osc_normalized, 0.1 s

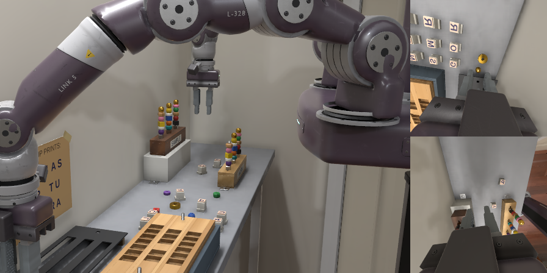R 432 -442 162, -1 0 -100, -100 -2 1, 26. L 539 416 58, 0 0 -100, 100 -7 0, 26. Base. Camera 171 989 424, 17 -96 -23, -98 -18 2

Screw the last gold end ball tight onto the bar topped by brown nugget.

[0.000, 0.000, 0.000, 0.000, 0.000, 0.000, 0.44, 0.000, -0.012, -0.025, -0.013, 0.001, 0.000, 0.46, 0.000, 0.000, 0.000]
